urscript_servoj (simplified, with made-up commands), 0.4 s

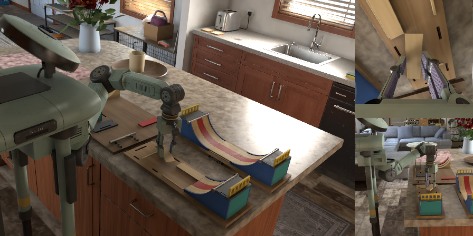R joints -34 113 68 120 59 97 27, 529 -201 61, 1 1 -100, -87 50 0, 36. Torso joints 610. Base. Camera -447 -928 837, 73 51 -46, 62 -78 10
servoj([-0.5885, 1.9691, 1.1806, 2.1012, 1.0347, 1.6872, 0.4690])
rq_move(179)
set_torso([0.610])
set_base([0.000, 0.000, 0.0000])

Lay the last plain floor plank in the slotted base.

servoj([-0.3143, 1.9745, 1.2132, 2.0571, 1.0489, 1.6703, -0.0554])
rq_move(255)
